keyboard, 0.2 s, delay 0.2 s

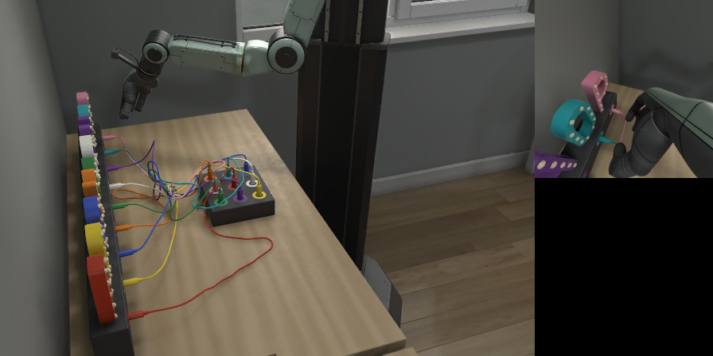R -429 682 1412, -37 86 -36, -27 27 93, 30, tips 21 22 130, 22 91 132, 8 52 90, -14 48 80. Base. Camera 840, 0 53 85, 100 1 0

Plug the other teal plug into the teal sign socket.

> d2 r4
